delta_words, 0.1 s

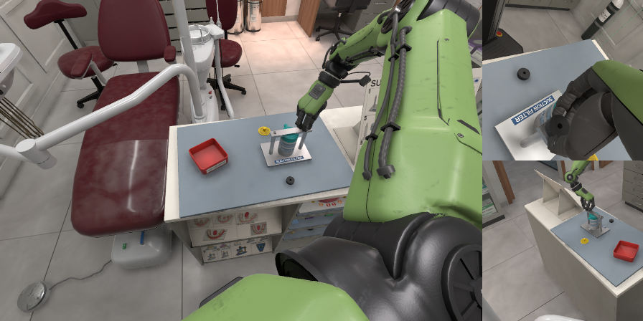R 222 501 511, 3 100 7, -78 6 -63, 19, tips 15 27 124, 24 63 125, 6 61 125, -10 42 56. Base. Camera 651, 0 81 59, 100 0 0

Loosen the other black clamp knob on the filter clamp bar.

R right 1 down 1 tipaway 1 ccw 2 tipleft 1 close 13t500503500i499499500m500501500r500502500 B500500500
